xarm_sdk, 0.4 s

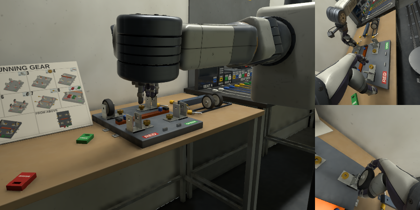R 637 23 943, 1 0 -100, 98 -18 1, 68, tips 15 3 125, 24 87 125, 6 85 125, -10 43 56, -22 42 51. L 400 287 988, 0 0 -100, -47 88 0, 84, tips 15 3 124, 24 -96 125, 7 -97 125, -10 -40 66, -22 -39 60. Base. Camera -167 830 1164, 66 -70 -25, -73 -68 -2
right.set_servo_cartesian([637.0, 22.7, 942.6, 179.7, -0.1, 79.5])
right.set_gripper_position(599)
right.move_thumb(15.2, 3.2, 124.8)
right.move_index(24.0, 86.8, 125.5)
right.move_middle(5.6, 84.7, 125.1)
right.move_ring(-10.1, 43.3, 55.7)
right.move_little(-21.9, 41.8, 50.5)
left.set_servo_cartesian([400.0, 286.6, 988.5, 179.9, 0.1, -151.9])
left.set_gripper_position(744)
left.move_thumb(14.9, 2.5, 124.2)
left.move_index(24.0, -96.5, 125.4)
left.move_middle(6.6, -96.6, 125.3)
left.move_ring(-9.9, -40.0, 65.7)
left.move_little(-21.6, -39.1, 59.7)
base.move(0.0, 0.0, 0.0)

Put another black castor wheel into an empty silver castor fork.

right.set_servo_cartesian([637.0, 22.5, 931.1, 179.7, -0.1, 79.6])
right.set_gripper_position(469)
right.move_thumb(16.3, 20.2, 124.7)
right.move_index(22.7, 76.8, 125.4)
right.move_middle(5.9, 75.9, 124.1)
right.move_ring(-10.2, 43.6, 55.6)
right.move_little(-21.2, 41.0, 51.2)
left.set_servo_cartesian([400.1, 286.4, 988.8, 179.9, 0.1, -151.9])
left.set_gripper_position(748)
left.move_thumb(14.9, 3.3, 124.2)
left.move_index(24.0, -96.3, 125.5)
left.move_middle(6.6, -96.4, 125.3)
left.move_ring(-9.9, -40.0, 65.6)
left.move_little(-20.9, -39.0, 59.3)
